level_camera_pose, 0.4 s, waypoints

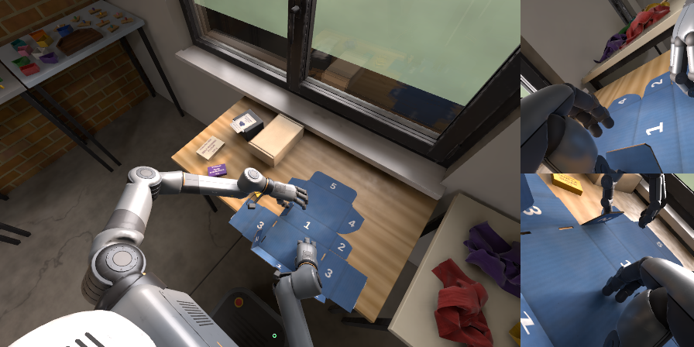R 81 924 184, -3 100 0, 24 1 97, 76, tips 17 2 124, 28 92 125, 6 95 123, -17 92 121. L 74 878 376, 40 91 -8, -90 41 16, 53, tips 17 -12 124, 27 -82 125, 6 -82 124, -16 -82 121. Base. Camera 1672, -6 85 52, 100 7 0
R520731296497600500524501597076t500500500i500500500m500500500r500500500 L518720344540591492410541516053t500500500i500500500m500500500r500500500 B500500500

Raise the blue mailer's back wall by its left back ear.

R521734295496600496524505597075t500499500i500499500m500497503 L523725340543590487414544523052t501499500m500501500
